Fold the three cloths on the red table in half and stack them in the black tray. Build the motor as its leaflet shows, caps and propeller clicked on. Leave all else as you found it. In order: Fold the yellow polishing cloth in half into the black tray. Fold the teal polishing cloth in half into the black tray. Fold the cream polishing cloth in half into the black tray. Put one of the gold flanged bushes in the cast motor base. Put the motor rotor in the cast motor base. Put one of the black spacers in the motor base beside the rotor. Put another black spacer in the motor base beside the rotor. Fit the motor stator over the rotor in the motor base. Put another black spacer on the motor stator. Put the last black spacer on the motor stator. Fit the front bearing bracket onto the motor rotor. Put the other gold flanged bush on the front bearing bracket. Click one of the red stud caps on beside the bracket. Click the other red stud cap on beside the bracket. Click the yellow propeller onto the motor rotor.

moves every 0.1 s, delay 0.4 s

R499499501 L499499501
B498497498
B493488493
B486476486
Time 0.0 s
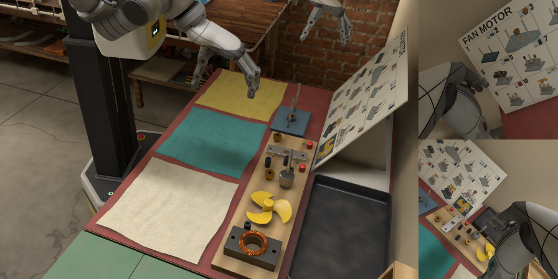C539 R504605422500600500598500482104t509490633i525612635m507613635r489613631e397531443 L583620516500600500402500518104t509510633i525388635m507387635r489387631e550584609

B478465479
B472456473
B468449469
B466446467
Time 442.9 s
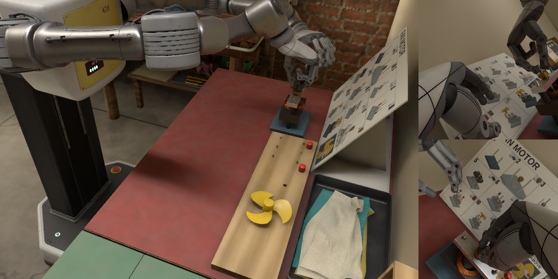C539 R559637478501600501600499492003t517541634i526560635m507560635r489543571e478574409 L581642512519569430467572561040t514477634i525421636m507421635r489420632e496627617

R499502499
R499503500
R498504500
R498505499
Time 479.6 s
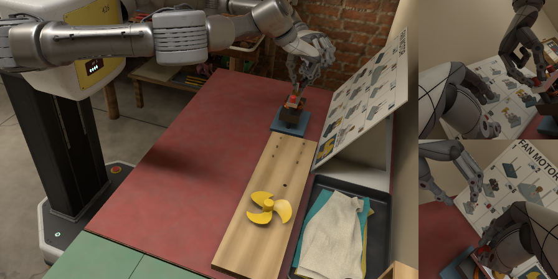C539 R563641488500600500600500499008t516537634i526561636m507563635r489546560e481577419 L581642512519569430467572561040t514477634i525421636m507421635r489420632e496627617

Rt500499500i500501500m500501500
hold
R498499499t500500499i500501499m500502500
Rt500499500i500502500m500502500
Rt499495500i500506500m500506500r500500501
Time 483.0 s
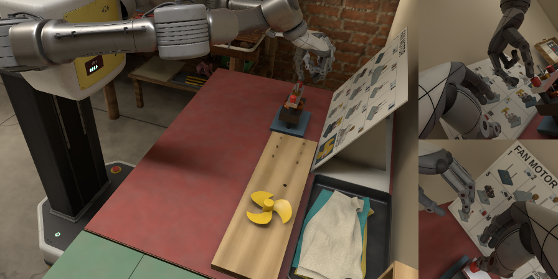C539 R569637489500600500600500499023t515531634i526570636m507570635r489544571e482576423 L581642512519569430467572561040t514477634i525421636m507421635r489420632e496627617

hold
R499505498
R499506498
R499507498
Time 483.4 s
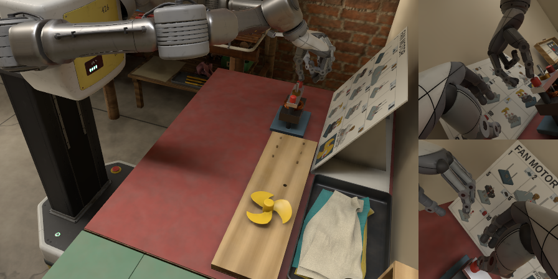C539 R569637489500600500600500499022t515532634i526570636m507570635r489544571e482576423 L581642512519569430467572561040t514477634i525421636m507421635r489420632e496627617

R499508498
hold
hold
R499509498
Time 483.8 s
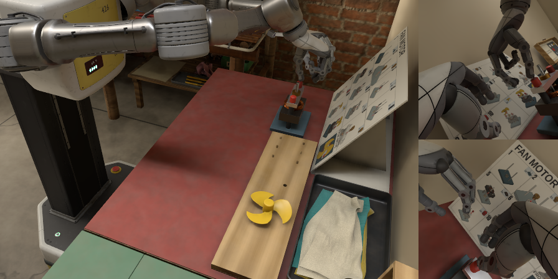C539 R569637489500600500600500499022t515532634i526570636m507570635r489544571e482576423 L581642512519569430467572561040t514477634i525421636m507421635r489420632e496627617

hold
R499510498
R499511498t500499500
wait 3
R500511498t500499501
R499512498
R499513498
R499514498
Rt500499502
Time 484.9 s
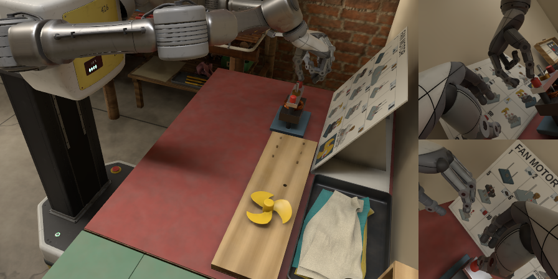C539 R569637489499600500600501499022t516532633i526570636m507570635r489544571e482577423 L581642512519569430467572561040t514477634i525421636m507421635r489420632e497627617

Rt500498502
hold
hold
R499515497
hold
R498516497t499497501
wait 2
R499516497t499495501
hold
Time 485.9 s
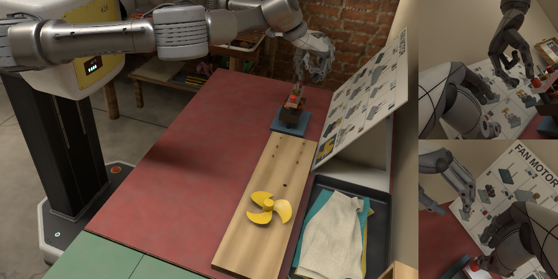C539 R569637489499600500600501499021t516533634i526570636m507570635r489544571e482577423 L581642512519569430467572561040t514477634i525421636m507421635r489420632e497627617

hold
R499512497t499494502
R499508497
R499503497t499493502
R498500497
R494498498
R490497499e498495496
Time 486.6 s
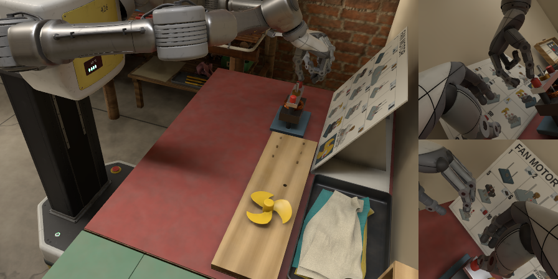C539 R568637489499600501600501499021t516533634i526570636m507570635r489544571e482577423 L581642512519569430467572561040t514477634i525421636m507421635r489420632e497627617

R487497500500500499500t500498500
R487498500t501503499
R489502501t501504499
R492504500
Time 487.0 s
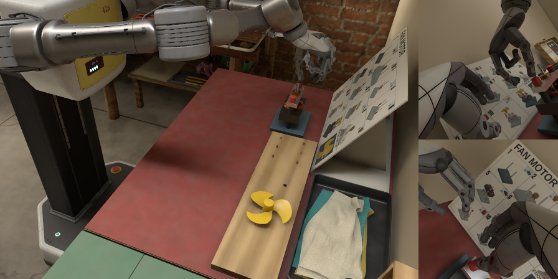C539 R568637488499600500600501499024t515530635i526570636m507570635r489544571e482576422 L581642512519569430467572561040t514477634i525421636m507421635r489420632e497627617

R495506499
R497508499
R498508500
R499506500
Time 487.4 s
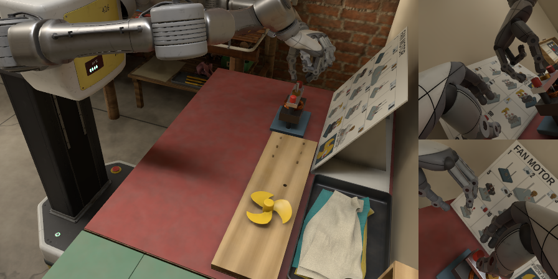C539 R564637488500600500600500499024t515530635i526570636m507570635r489544571e481574419 L581642512519569430467572561040t514477634i525421636m507421635r489420632e496627617

hold
hold
hold
Rt501505500i500495500m500497500
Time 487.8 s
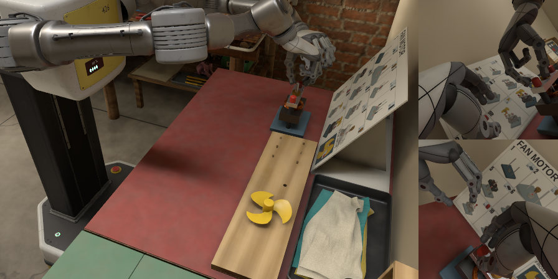C539 R563640488500600500600500499023t515531635i526570636m507570635r489544571e481576419 L581642512519569430467572561040t514477634i525421636m507421635r489420632e496627617

Rt501506500i500493500m500495500
Rt501506500m500495500
Rt501506500i499493500m500495500
Rt501505500i499493500m500495500
Rt500502499i499497499m500499499
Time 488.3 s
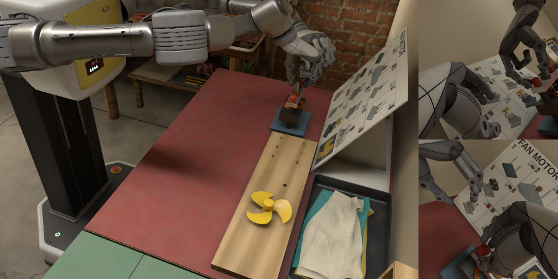C539 R563641488500600500600500499023t515531635i526570636m507570635r489544571e481577419 L581642512519569430467572561040t514477634i525421636m507421635r489420632e496627617

Rt501506498i499497498m500498499r500500499
Rt501507497i499497498m500498498r500500497
Rt500505498
Rr500500497
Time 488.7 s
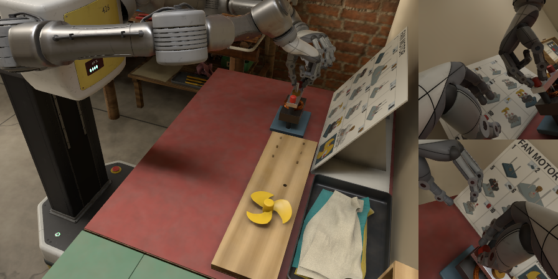C539 R563641488500600500600500499010t516537635i526562637m507564636r489544571e481577419 L581642512519569430467572561040t514477634i525421636m507421635r489420632e496627617

Rt500504499r500500497
Rt500505499r500501497
hold
hold
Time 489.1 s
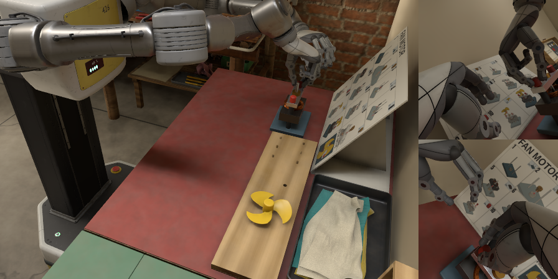C539 R563641488500600500600500499010t516538634i526562636m507564635r489544569e481577419 L581642512519569430467572561040t514477634i525421636m507421635r489420632e496627617

R498497499
hold
R499496499
hold
Rt500506498
Rt500506498r500500499
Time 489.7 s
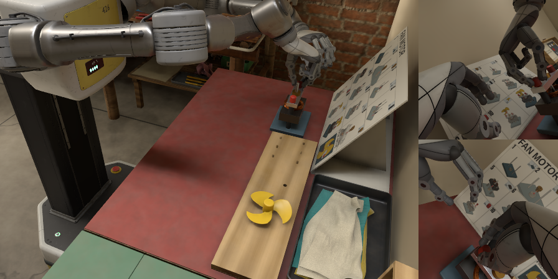C539 R563641488500600500600500499010t516538634i526562636m507565635r489545565e481577419 L581642512519569430467572561040t514477634i525421636m507421635r489420632e496627617

Rt500506498
Rt500506498
Rt500503499i500498499m500499499
R498498499t500500501i500501500m500500501r500500501
Rt500499500m500501500
Rm500501500
Rt500499499i500501500m500501499
Rt500498500m500502500
Rt499495500i499506500m500505500
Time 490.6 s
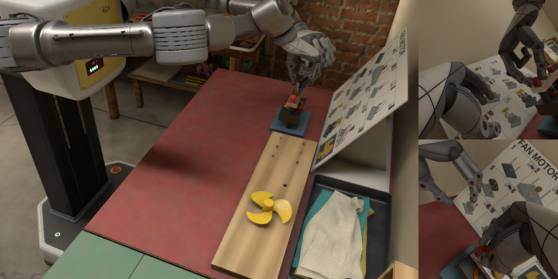C539 R563640488500600500600500499011t516537635i526563636m507565635r489545564e481576418 L581642512519569430467572561040t514477634i525421636m507421635r489420632e496627617

Rt499496500i499507499m500504500r500499503
Ri500504499m500502500r500499504
Rr500499505
hold
hold
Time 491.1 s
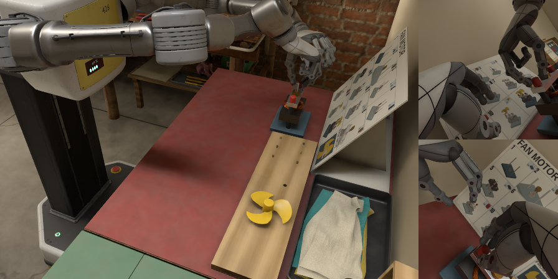C539 R563640488500600500600500499019t516533634i526567636m507569635r489545565e481576418 L581642512519569430467572561040t514477634i525421636m507421635r489420632e496627617

R499496500r500500501
R499492500
R498486499
R498482497
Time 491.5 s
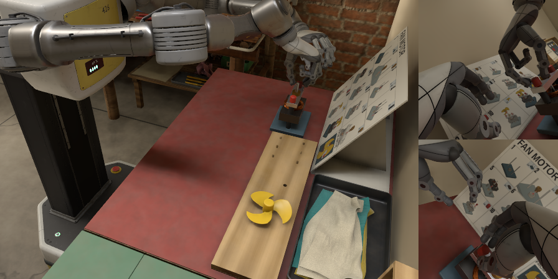C539 R563640488500600500600500499022t515532634i526570635m507570635r489543571e481576418 L581642512519569430467572561040t514477634i525421636m507421635r489420632e496627617

R498479493e497488498
R497479488t500499500i500501500m500501500e495486494
R495482478
R492486468t500498500
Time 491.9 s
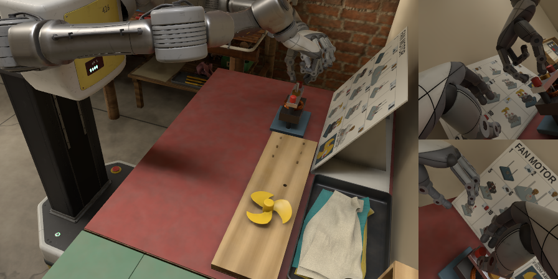C539 R563637488500600500600500499022t515531634i526570635m507570635r489543571e481575418 L581642512519569430467572561040t514477634i525421636m507421635r489420632e496627617

R489492460t500499500
R487497458t500499500i500501500m499501500
R486500458e484500466
R485502459t500499500m500501500e483499468
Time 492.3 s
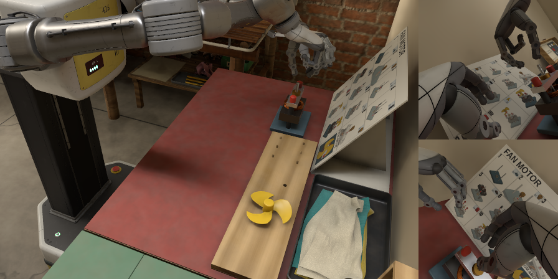C539 R562629482500600500600500499024t515531634i526571635m507571635r489543571e478569414 L581642512519568430467572561040t514477634i525421636m507421635r489420632e496627617

R484505459e482500469
R484507459500499500500i500501500m500501500
R485507459
R485508459t500499500m500501500
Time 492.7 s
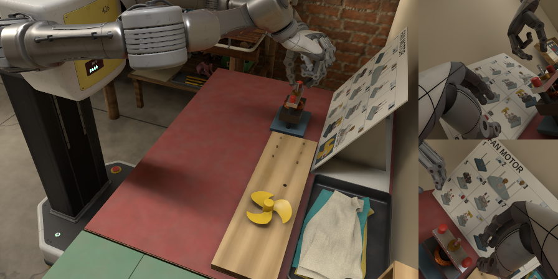C539 R557628465500600500600500499026t515530634i526572635m506572635r489543571e472568399 L581642512519569430467572561040t514477634i525421636m507421635r489420632e496627617

R484508459
R484509459
R484508460500499501500e477503476
R484509460t500499500i500501500m500501500e476503477
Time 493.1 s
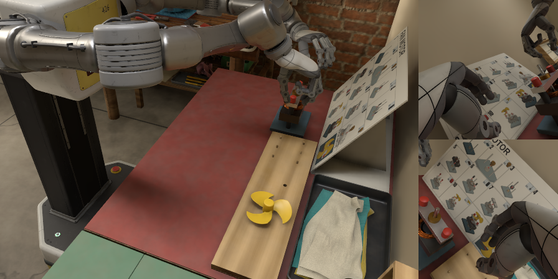C539 R551631448501600500600499500027t515529634i526573635m507573635r489543571e463569385 L581642512519569430467572561040t514477634i525421636m507421635r489420632e496627617

R483508459e475504478
R483510458e474507478
R483509458e474505480
R483510459500499500500e473505481
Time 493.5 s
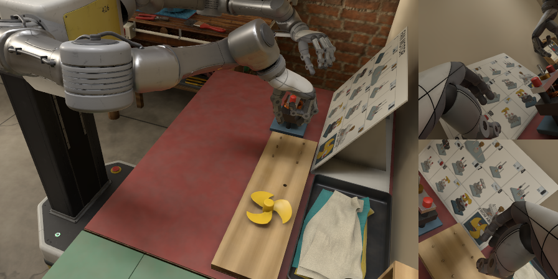C539 R546635433500600500600500500028t515528634i526573635m507573635r489543571e453572373 L581642512519569430467572561040t514477634i525421636m507421635r489420632e496627617

R483511460e474505483
R484513461t500499500i500501500m500501500
R485513464
R487514468
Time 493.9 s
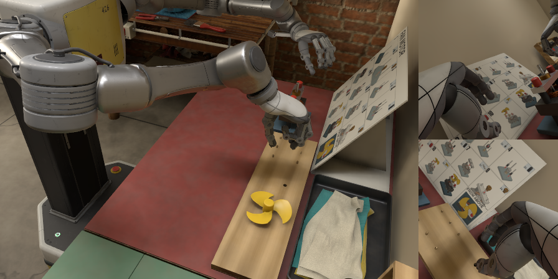C539 R539639414500600500600500501030t515528634i526574635m507574635r489543571e442574364 L581642512519569430467572561040t514477634i525421636m507421635r489420632e496627617

R489514474
R491515479
R494514484
R495514487
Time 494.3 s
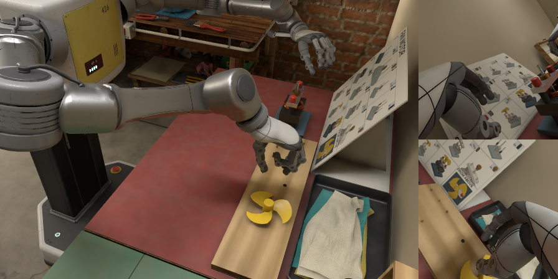C539 R533645399500600500600500502031t515527634i526574635m507575635r489543571e431576357 L581642512519569430467572561040t514477634i525421636m507421635r489420632e496627617

R496511491
R497508494
hold
hold
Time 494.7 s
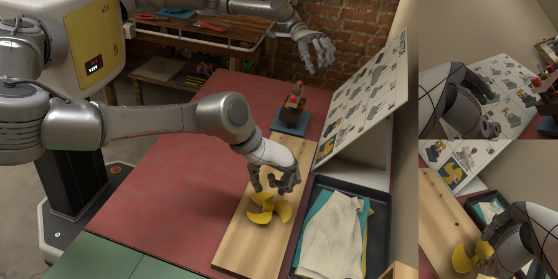C539 R530650391500600500600500502032t515527634i526575635m507575635r489543571e425579354 L581642512519569430467572561040t514477634i525421636m507421635r489420632e496627617

hold
hold
hold
hold
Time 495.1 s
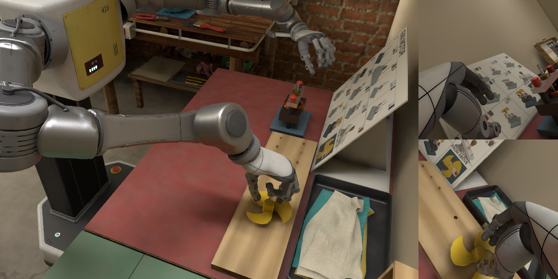C539 R529654388500600500600500502032t515527634i526575635m507575635r489543571e424581353 L581642512519569430467572561040t514477634i525421636m507421635r489420632e496627617

R499499501
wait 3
R499501500
R499503500
R500506499
R500507499
R499508500e504504501
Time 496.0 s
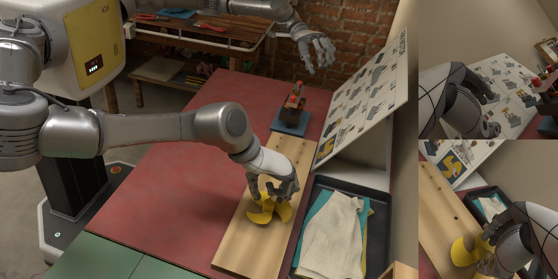C539 R529654388500600500600500502032t515527634i526575635m507575635r489543571e424581353 L581642512519569430467572561040t514477634i525421636m507421635r489420632e496627617

R499507500e503501501
R500506500e503502501
R500505500e504505501
hold
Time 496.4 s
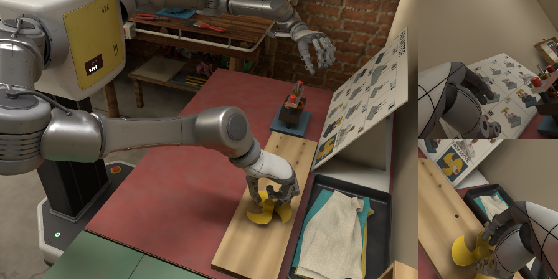C539 R530657388500600500600500501032t515527634i526575635m507575635r489543571e425583353 L581642512519569430467572561040t514477634i525421636m507421635r489420632e496627617

R499500500
hold
hold
hold
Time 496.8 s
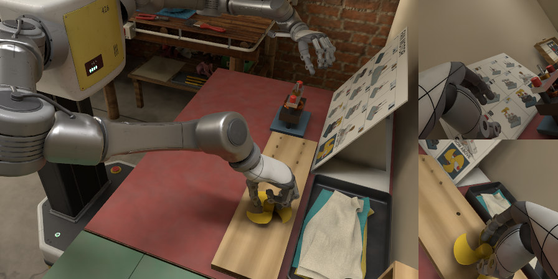C539 R530659388500600500600500502032t515527634i526575635m507575635r489543571e426584353 L581642512519569430467572561040t514477634i525421636m507421635r489420632e496627617

Rt501503500i500497500m500496500
Rt501505500i500495500m500495500
Rm500495500
Rt501504500i500495500m500495500
Rt501503500i500495500m500495500
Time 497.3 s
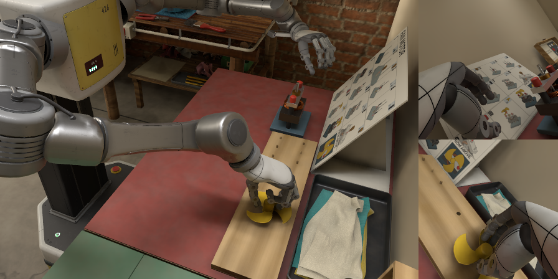C539 R530660388500600500600500502032t515527634i526575635m507575635r489543571e426584353 L581642512519569430467572561040t514477634i525421636m507421635r489420632e496627617

Rt501503500i500495500m500495500
Rt500499500i500495500m500499500
Ri499494500
Rt500505499i499498499m500497499
